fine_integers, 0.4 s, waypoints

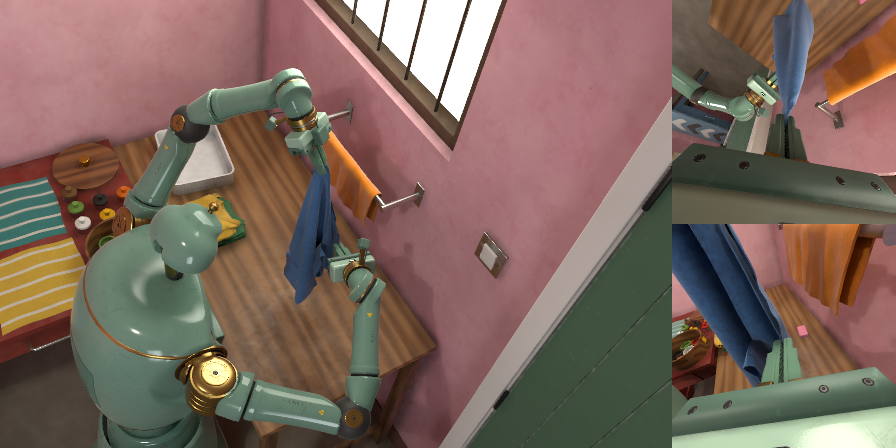R 547 -27 328, 19 89 -41, 98 -21 0, 3. L 506 42 582, 25 -41 -88, 87 49 3, 3. Base. Camera -95 -833 1672, 39 51 -77, 87 -49 12
54699,-2710,32846,-16929,-13747,-11031,250,50621,4160,58184,13647,23068,-3160,254,0,0,0

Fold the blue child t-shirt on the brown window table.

54044,-4184,33974,-17187,-14113,-10543,0,50096,4840,57693,16672,20824,-2374,41,0,-3,-4
